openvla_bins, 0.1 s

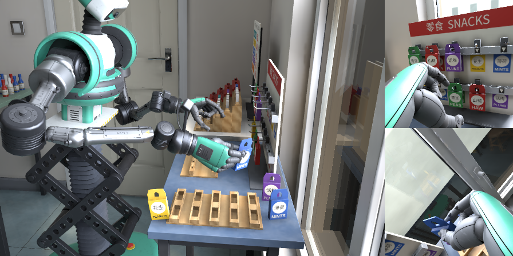R 131 63 987, 73 4 69, 60 46 -65, 2, tips 15 35 124, 16 60 125, 7 43 69, -9 40 61, -21 40 55. L 80 -26 1285, 68 72 -13, -73 64 -23, 39, tips 15 -9 125, 14 -84 126, 6 -43 74, -10 -40 66, -22 -40 59. Base. Camera 583, 0 -94 -33

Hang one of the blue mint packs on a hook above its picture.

119 121 143 139 126 125 0 128 128 128 128 127 127 128 128 126 128 128 127 128 129 126 124 138 124 127 125 120 106 128 128 128 128 128 128 128 128 128 128 128 128 128 128 128 128 128 128
